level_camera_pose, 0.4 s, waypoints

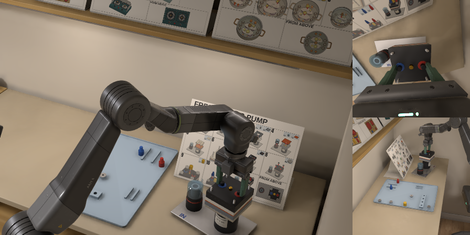R 210 1033 1159, 0 100 0, 77 0 -63, 77. Base. Camera 1219, 2 56 83, 100 -4 0
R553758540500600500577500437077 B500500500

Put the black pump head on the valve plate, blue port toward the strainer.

R552758540500600500577500437090
